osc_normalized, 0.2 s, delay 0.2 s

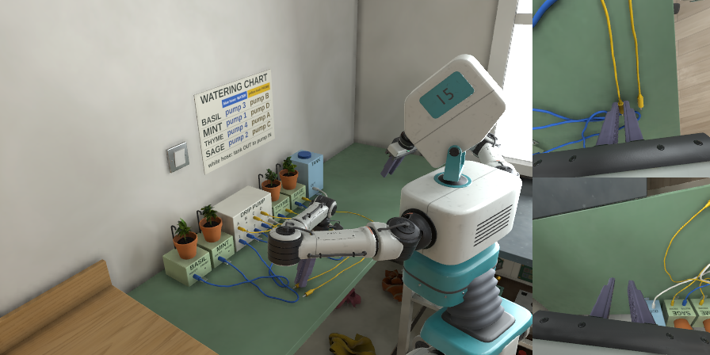R 498 -231 156, 47 -1 -88, 1 100 0, 28. L 319 368 23, -2 41 -91, -100 -4 0, 11. Base. Camera -573 1055 955, 75 -49 -44, -57 -82 -6

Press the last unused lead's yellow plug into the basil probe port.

[0.000, 0.000, 0.000, 0.000, 0.000, 0.000, 0.56, 0.148, 0.155, 0.082, -0.005, 0.004, -0.287, 1.00, 0.000, 0.000, 0.000]
